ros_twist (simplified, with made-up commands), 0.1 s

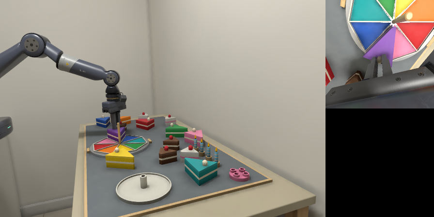R 694 -17 81, 0 0 -100, -64 -77 0, 14. Base. Camera 776 -1068 348, 13 97 -19, 99 -14 -5

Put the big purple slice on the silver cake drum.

twist: {linear: {x: 0.000, y: -0.004, z: -0.005}, angular: {x: 0.00, y: 0.00, z: 0.00}}
gripper: {position: 0.025}
cmd_vel: {linear: {x: 0.000, y: 0.000}, angular: {z: 0.00}}
